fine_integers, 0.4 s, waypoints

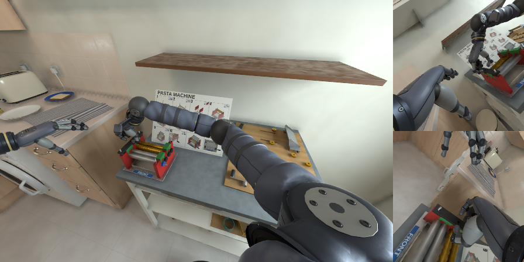R 663 -37 123, 4 -3 -100, 77 64 1, 16, tips 17 25 106, 17 69 107, 6 44 74, -10 40 65, -22 40 59. L 703 140 194, 19 -54 -82, -27 78 -57, 96, tips 15 12 123, 21 -106 124, 4 -106 125, -13 -107 122, -28 -104 102. Base. Head -33 39. Camera 122 -47 546, 65 -43 -63, -55 -84 0
66273,-3684,12344,13147,28045,-166,1626,1716,2487,10635,1725,6851,10730,587,4375,7383,-996,4043,6496,-2151,3965,5862,70267,14037,19360,-4878,28667,-8962,9600,1508,1202,12308,2107,-10566,12423,401,-10621,12530,-1250,-10689,12155,-2811,-10439,10221,0,0,0,-5821,6772

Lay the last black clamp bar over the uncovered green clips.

56556,-15661,15676,11603,29473,2091,1596,1748,2500,10684,1726,6911,10726,578,4394,7411,-996,4043,6596,-2123,3964,5864,70223,14036,19398,-4876,28665,-8961,9600,1508,1202,12308,2107,-10566,12423,401,-10619,12530,-1251,-10691,12154,-2810,-10437,10222,-8,-2,3,-5803,6775
